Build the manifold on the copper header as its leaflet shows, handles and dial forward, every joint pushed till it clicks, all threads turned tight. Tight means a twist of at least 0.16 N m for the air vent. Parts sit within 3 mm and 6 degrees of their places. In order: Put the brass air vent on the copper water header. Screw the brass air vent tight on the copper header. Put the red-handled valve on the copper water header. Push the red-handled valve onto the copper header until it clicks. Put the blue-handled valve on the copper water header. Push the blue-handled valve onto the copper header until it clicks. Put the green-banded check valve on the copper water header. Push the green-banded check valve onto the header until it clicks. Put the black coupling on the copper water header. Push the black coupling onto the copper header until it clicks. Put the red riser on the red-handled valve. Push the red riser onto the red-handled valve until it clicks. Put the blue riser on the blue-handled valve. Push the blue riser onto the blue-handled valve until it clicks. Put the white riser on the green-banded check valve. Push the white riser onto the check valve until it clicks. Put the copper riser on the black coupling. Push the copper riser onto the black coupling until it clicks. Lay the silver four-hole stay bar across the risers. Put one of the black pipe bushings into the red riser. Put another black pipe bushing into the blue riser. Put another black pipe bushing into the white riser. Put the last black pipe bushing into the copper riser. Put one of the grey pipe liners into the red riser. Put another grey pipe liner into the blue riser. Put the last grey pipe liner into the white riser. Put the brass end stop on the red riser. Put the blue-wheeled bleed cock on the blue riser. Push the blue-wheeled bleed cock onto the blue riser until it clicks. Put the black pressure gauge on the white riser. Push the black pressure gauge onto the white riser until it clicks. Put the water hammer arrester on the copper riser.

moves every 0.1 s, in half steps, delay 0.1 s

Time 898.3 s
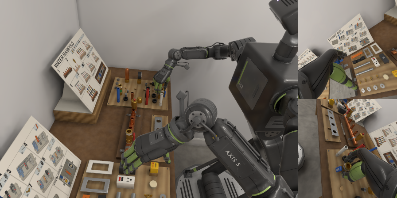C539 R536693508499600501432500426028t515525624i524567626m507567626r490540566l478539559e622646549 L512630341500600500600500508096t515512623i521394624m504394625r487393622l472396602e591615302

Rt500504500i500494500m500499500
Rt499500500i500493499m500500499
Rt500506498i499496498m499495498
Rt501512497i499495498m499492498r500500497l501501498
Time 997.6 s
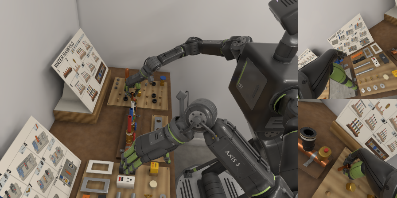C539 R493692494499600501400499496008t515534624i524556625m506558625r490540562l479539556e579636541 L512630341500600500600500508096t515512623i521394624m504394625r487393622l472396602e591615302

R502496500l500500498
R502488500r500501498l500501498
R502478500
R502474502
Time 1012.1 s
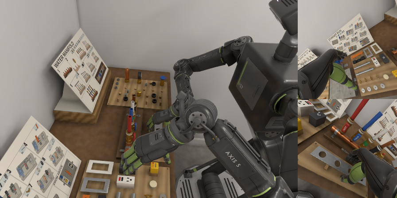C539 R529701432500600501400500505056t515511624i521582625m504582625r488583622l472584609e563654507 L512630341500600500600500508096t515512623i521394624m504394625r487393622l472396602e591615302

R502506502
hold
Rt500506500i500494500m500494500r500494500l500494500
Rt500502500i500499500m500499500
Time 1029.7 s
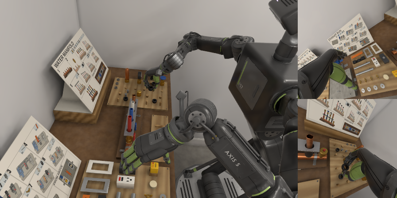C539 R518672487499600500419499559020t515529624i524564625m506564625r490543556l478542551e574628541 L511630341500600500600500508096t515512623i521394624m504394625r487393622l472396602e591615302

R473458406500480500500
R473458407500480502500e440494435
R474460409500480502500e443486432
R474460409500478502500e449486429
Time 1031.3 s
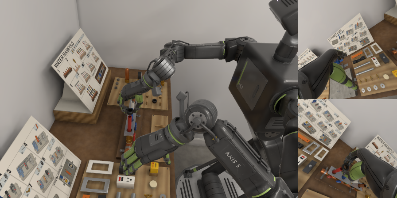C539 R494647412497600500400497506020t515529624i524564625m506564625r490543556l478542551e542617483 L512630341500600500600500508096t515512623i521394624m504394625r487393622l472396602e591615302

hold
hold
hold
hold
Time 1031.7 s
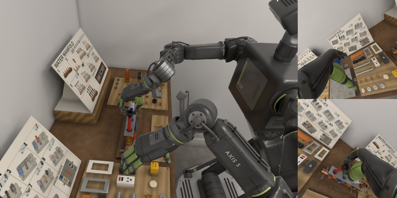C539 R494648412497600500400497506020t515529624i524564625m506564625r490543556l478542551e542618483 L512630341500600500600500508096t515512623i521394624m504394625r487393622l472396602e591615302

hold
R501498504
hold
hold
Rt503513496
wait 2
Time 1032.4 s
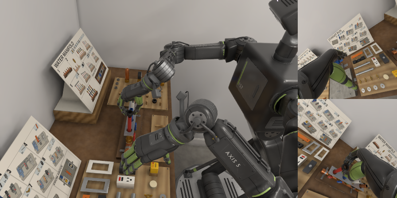C539 R494649412497600500400497506020t516529624i524564625m506564625r490543556l478542551e542618483 L512630341500600500600500508096t515512623i521394624m504394625r487393622l472396602e591615302

R503498504
R503498505
hold
hold
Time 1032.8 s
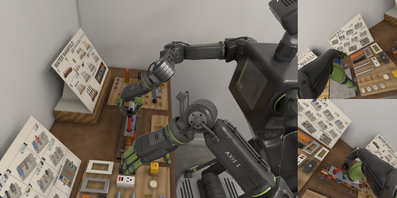C539 R494649412497600500400497506020t517529624i524564625m506564624r490543556l478542551e542618483 L512630341500600500600500508096t515512623i521394624m504394625r487393622l472396602e591615302

hold
R502500502500500498500
R504504501502500498500
R504508501t500513497i498492498m500495499
R503510504
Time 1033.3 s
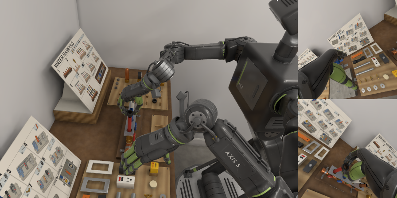C539 R494649412498600500400498506020t517529624i524564625m506564624r490543556l478542551e542619483 L512630341500600500600500508096t515512623i521394624m504394625r487393622l472396602e591615302

R503510504
R503510504
R502508502
R502508502
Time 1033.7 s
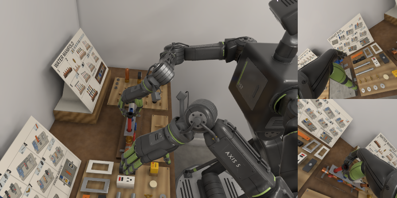C539 R495652412498600501400498506020t516529624i524564625m506564625r490543556l478542551e542620483 L512630341500600500600500508096t515512623i521394624m504394625r487393622l472396602e591615302

R502504502
hold
hold
hold
R502508502
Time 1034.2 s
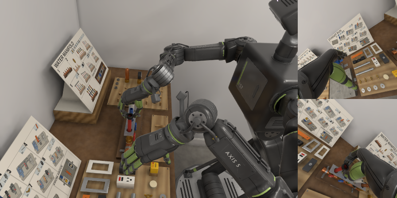C539 R495653412498600501400498506020t516529624i524564625m506565625r490543556l478542551e543621483 L512630341500600500600500508096t515512623i521394624m504394625r487393622l472396602e591615302

R502522502
R503536504
R501546504
R500552502
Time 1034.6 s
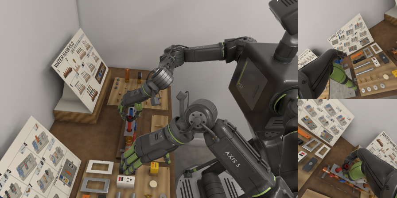C539 R494657412498600500400498506020t516529624i524564625m506565625r490543556l478542551e543624483 L512630341500600500600500508096t515512623i521394624m504394625r487393622l472396602e591615302

R502552502
R502542502
R501530504
R503520504e502506502
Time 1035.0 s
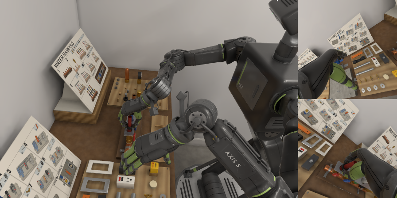C539 R494669412498600501400498506020t516529624i524564625m506565625r490543556l478542551e545629484 L512630341500600500600500508096t515512623i521394624m504394625r487393622l472396602e591615302

R502514502
Rt501512497i499493498
R502500502
hold
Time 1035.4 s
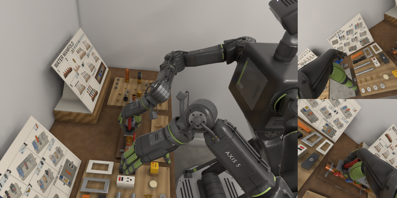C539 R494673413498600501400498506020t516529624i524564625m506565625r490543556l478542551e545631484 L512630341500600500600500508096t515512623i521394624m504394625r487393622l472396602e591615302

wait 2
Rt501506498i500496499m500497499
Rt500501500i500499500m500499500
Rt500498500i500502500m500502500
Rt500496500i499504500m500504500
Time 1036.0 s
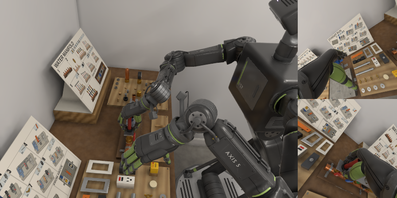C539 R494673413498600501400498506022t516528624i524564626m506565625r490543556l478542551e545631484 L512630341500600500600500508096t515512623i521394624m504394625r487393622l472396602e591615302

Rt500493500i499508500m500508500r500499502l500499501
Ri500507500m500506500r501496503l501497503
Rt500497500i500504500r500499505l501498505
Rr500499503
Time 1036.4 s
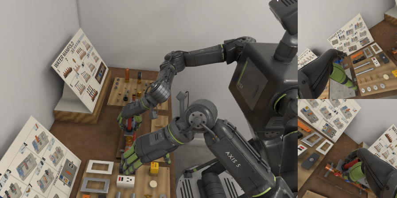C539 R494673412498600501400498506035t515522624i523572626m506572626r490541558l478540552e545631484 L512630341500600500600500508096t515512623i521394624m504394625r487393622l472396602e591615302

R501492504i500499500r500501505l500500502
R501478504l500501503
R502458502r500501503
R502440502r500500502l500500502
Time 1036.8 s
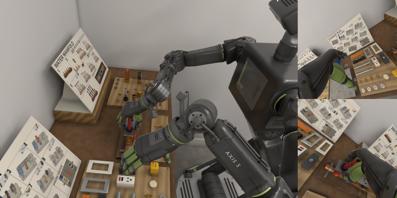C539 R494672413498600501400498506037t515521624i523572626m506573625r490541563l478539556e545630484 L512630341500600500600500508096t515512623i521394624m504394625r487393622l472396602e591615302

R502420502500498498500l500500501
R503404504r500499501e487446495
R510408518500500500500r500499501l501500501
R518426547500502500500
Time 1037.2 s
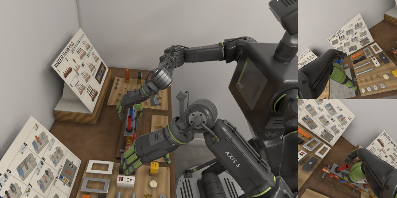C539 R494658413498600500400498505036t515521624i523572626m506573625r490541565l478540559e543622484 L512630341500600500600500508096t515512623i521394624m504394625r487393622l472396602e591615302

R526462570t500499500i500501500m500501500
R532502587500504500500
R535530595
R535538595502504498500e530524590
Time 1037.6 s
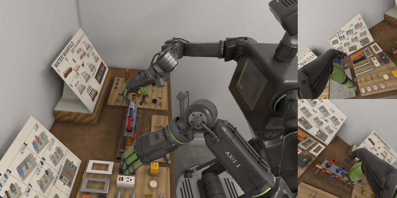C539 R498645423498600500400498506037t515521624i523572626m506573625r490540566l479539559e544619496 L512630341500600500600500508096t515512623i521394624m504394625r487393622l472396602e591615302

R535538591e536518587
R534538589500502498500
R537540593500504498500
R537538593
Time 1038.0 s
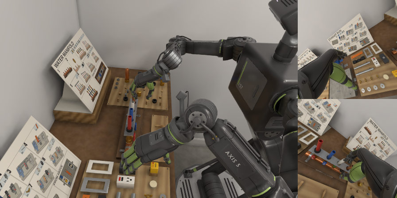C539 R507655446499600501400499509038t515520624i523573626m506574625r490540566l479539559e552625516 L512630341500600500600500508096t515512623i521394624m504394625r487393622l472396602e591615302

R535538593
R535538593500502500500
R535540593500504498500e577492576
R537538591500504498500e580482572
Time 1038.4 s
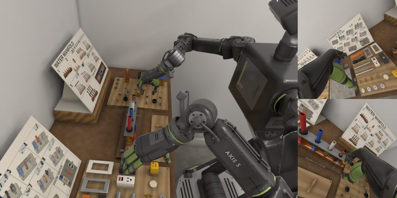C539 R514664466499600501401499511038t515520624i523573626m506574625r490540566l479539559e567627534 L512630341500600500600500508096t515512623i521394624m504394625r487393622l472396602e591615302

R536540589
R534544587500502500500
R531552582500504500500
R528566570
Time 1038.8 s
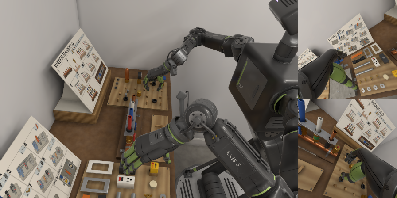C539 R522673486499600501401499513038t515520624i523573626m506574625r490540566l479539559e585623549 L512630341500600500600500508096t515512623i521394624m504394625r487393622l472396602e591615302

R520574549500502498500
R512574530
R507562515
R505544505
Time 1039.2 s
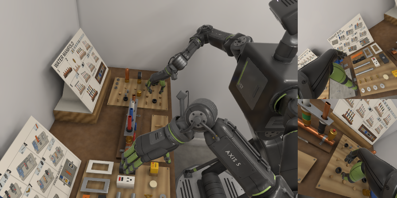C539 R526689498500600501401500514038t515520624i523573626m506574625r490540566l479539559e595622554 L512630341500600500600500508096t515512623i521394624m504394625r487393622l472396602e591615302

R502524500
R502508500
hold
hold
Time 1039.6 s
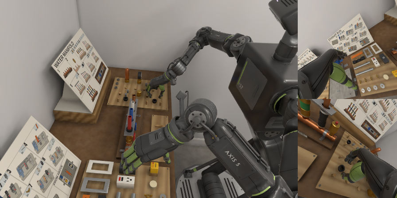C539 R526695498500600501401500514038t515520624i523573626m506574625r490540566l479539559e595624553 L512630341500600500600500508096t515512623i521394624m504394625r487393622l472396602e591615302

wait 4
R502498498
hold
R502498498
hold
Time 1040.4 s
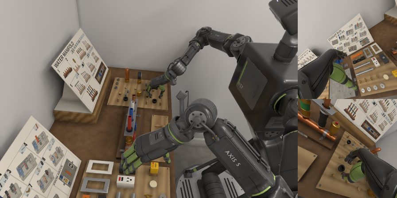C539 R526695498500600501401500514038t515520624i523573626m506574625r490540566l479539559e595624553 L512630341500600500600500508096t515512623i521394624m504394625r487393622l472396602e591615302

hold
R500504500
R500514500500500502500
R502524500
R502528500
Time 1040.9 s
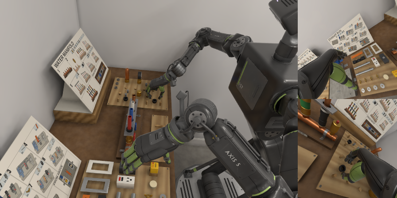C539 R526698498500600501401499514038t515520624i523573626m506574625r490540566l479539559e595625553 L512630341500600500600500508096t515512623i521394624m504394625r487393622l472396602e591615302

R502524500
R502516500500500502500
R502508500
hold
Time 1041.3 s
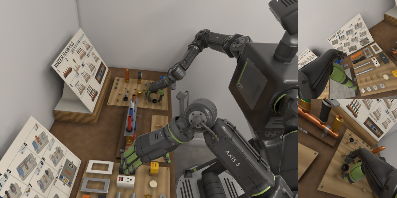C539 R526703498499600501401499514038t515520624i523573626m506574625r490540566l479539559e594628552 L512630341500600500600500508096t515512623i521394624m504394625r487393622l472396602e591615302

hold
Rt500505500i500494500m500495500
hold
Rt500505500i500494500m500494500
Rt500504500i500495500m500494500
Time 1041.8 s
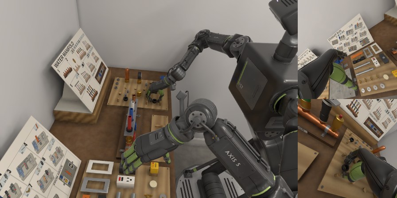C539 R526703498499600501401499514029t515524624i523568626m506569626r490540566l479539559e594628552 L512630341500600500600500508096t515512623i521394624m504394625r487393622l472396602e591615302

Rt500504500
Rt500504500
Rt500503499i500497499m500498499
Rt500508498i499495498m500496498r500500498l500500498
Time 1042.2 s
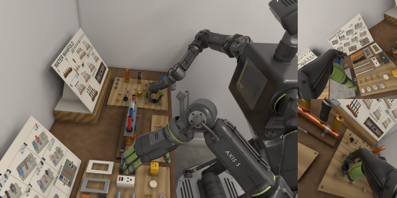C539 R526703498499600501401499514023t515527625i524565626m506565626r490540566l479539559e594628552 L512630341500600500600500508096t515512623i521394624m504394625r487393622l472396602e591615302

Rt501513496i499492498m499493497r500500497
Rt501514496i499494498r500500497l501500497
Rt501514496i499493498r500500497
Rm500493498r500500497l501500498
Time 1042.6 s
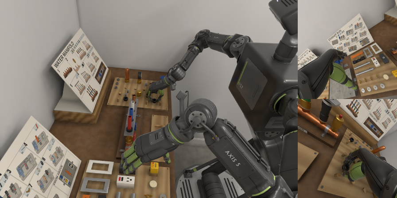C539 R526703498499600501401499514020t515528624i524563625m506565625r490540563l479540557e594628552 L512630341500600500600500508096t515512623i521394624m504394625r487393622l472396602e591615302

Rt501513497r500500497l500500498
Rr500500497l500500498
hold
R502496500m500492497r500501497l500501498
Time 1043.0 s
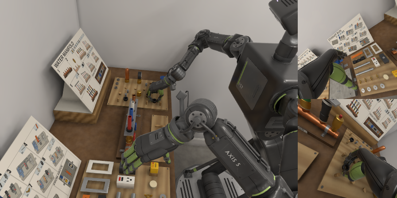C539 R526703498499600501401499514020t515529624i523562625m506565626r490540559l479540554e594628552 L512630341500600500600500508096t515512623i521394624m504394625r487393622l472396602e591615302

R502488500
R502478502
R502468500r499501499l500501499
R502458498e496478503
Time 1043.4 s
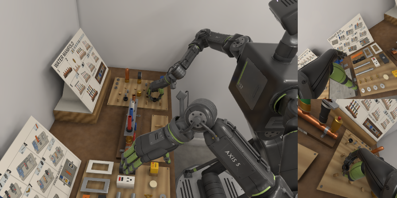C539 R526700498499600501401499514020t515529624i523562625m506565626r491541557l479541552e595627552 L512630341500600500600500508096t515512623i521394624m504394625r487393622l472396602e591615302

R499442494
R495424487r500501499l500501499
R489416474
R482412459502498500500
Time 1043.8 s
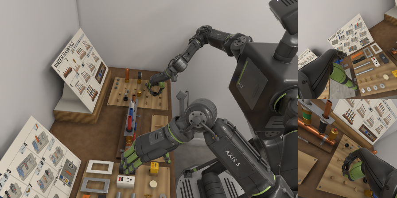C539 R525686496499600501401498515020t516529624i523561625m506565626r490542556l478542551e594622553 L512630341500600500600500508096t515512623i521394624m504394625r487393622l472396602e591615302

R476422442
R471430428500496500500
R465442419500496500500t500512497i500496499r500501500
R464452413500496500500
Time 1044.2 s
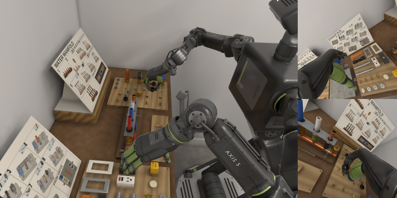C539 R519670482499600501401499512019t516529624i523561625m506565626r490542556l478542551e583624548 L512630341500600500600500508096t515512623i521394624m504394625r487393622l472396602e591615302

R464456411e415510431
R464456413500498502500t500511497i499497499e420500428
R464456413500496502500t499510497e425494421
R464458413i499498499m500493497e432492418
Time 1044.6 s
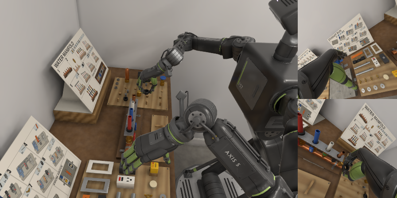C539 R511661462499600501401499510019t516529624i524561625m506565626r490543556l478542551e564626533 L512630341500600500600500508096t515512623i521394624m504394625r487393622l472396602e591615302

R462456412500496502500i500498500e438488415
R462458412t500512497m500492497e447484417
R464458413498496500500t500513497i499496499e454480415
R467460417e460476414
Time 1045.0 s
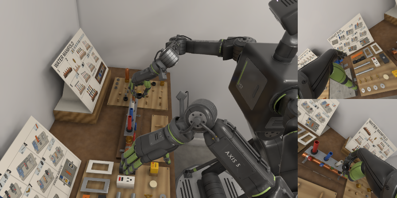C539 R502652443499600501400498508020t515529624i524561625m506565625r490543556l478542551e551623514 L512630341500600500600500508096t515512623i521394624m504394625r487393622l472396602e591615302

R471478426498498502500t500511497
R476500442t501510497i499497499m500493497
R485514468498498502500t501509498m500494498
R496522491t501509498
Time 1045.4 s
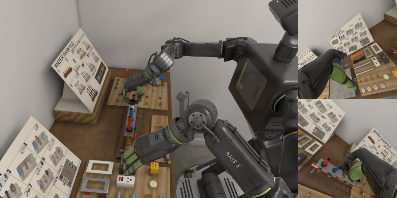C539 R496649429498600501400498506020t514528624i524562625m506565625r490543556l478542551e544620498 L512630341500600500600500508096t515512623i521394624m504394625r487393622l472396602e591616302

R500516502t501511497i499495499m500493497
R503504504t501512497
hold
Rt501511497
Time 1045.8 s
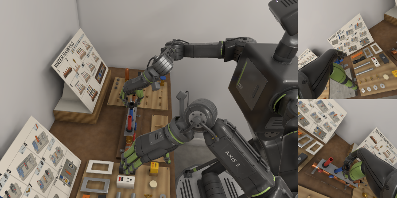C539 R495652427498600500400498505020t515528624i524562626m506564625r490543556l478542551e545622497 L512630341500600500600500508096t515512623i521394624m504394625r487393622l472396602e591616302

hold
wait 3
Rt501510498i499496499
R503498505
hold
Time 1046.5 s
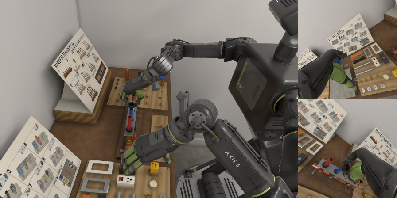C539 R495652427498600500400498505020t515528624i524562626m506564625r490543556l478542551e545622497 L512630341500600500600500508096t515512623i521394624m504394625r487393622l472396602e591616302

Rm501494498
Rt500509498i499497499m501495499
Rt500508498
Rt500507498i500498499m500496498
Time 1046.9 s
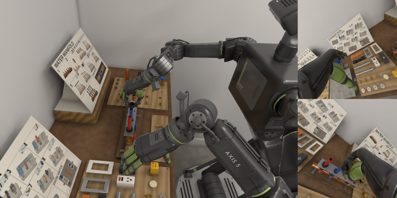C539 R495652427498600500400498505021t515528624i523562626m507565625r490543556l478542551e545622497 L512630341500600500600500508096t515512623i521394624m504394625r487393622l472396602e591616302

R500502502t501506498l500499501
R500506500t501505499r500500501
R502510500t501509498i499497499m499495498l501499501
R502510502500500500500t501514497i499495499m499493498
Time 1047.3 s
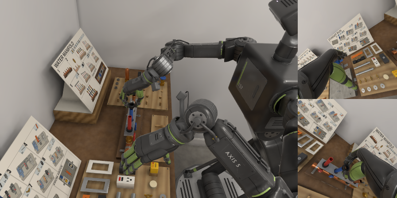C539 R495653427498600500400498505021t515527624i524562625m507564625r490543556l478542552e545623497 L512630341500600500600500508096t515512623i521394624m504394625r487393622l472396602e591616302

R502508502t501514496
R502508502t501514496i499494498m500492497r500500499l500501499
R502510502
R503508504t501512497m500492497
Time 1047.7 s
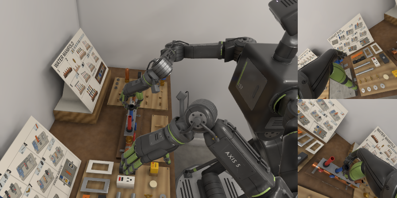C539 R495655427498600500400498505020t515529624i524562626m506565625r490543557l479541552e545624497 L512630341500600500600500508096t515512623i521394624m504394625r487393622l472396602e591616302

R503504504
Rt501513496m500491497
hold
hold
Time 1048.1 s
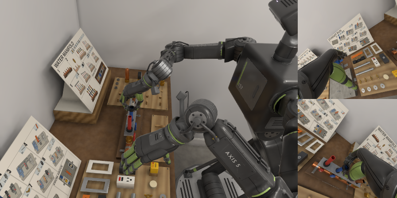C539 R495657427498600500400498505020t515528624i524562625m506565625r490543556l478542551e545625497 L512630341500600500600500508096t515512623i521394624m504394625r487393622l472396602e591616302

R500510502
R500524502
R502542502
R503552504
